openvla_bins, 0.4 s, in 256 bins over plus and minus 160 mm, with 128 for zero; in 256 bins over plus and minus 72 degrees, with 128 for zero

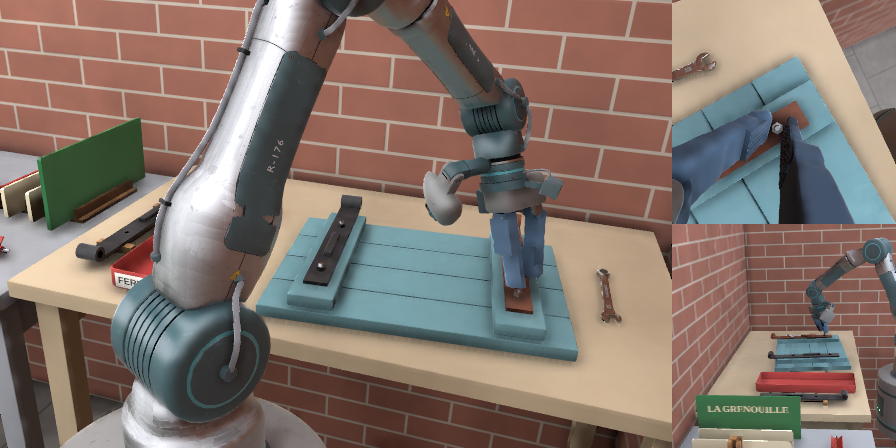R 265 79 933, 18 98 13, -85 22 -49, 16. Base. Camera 518, 4 -91 -41

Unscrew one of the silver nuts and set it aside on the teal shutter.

128 127 133 149 208 137 45 128 128 128
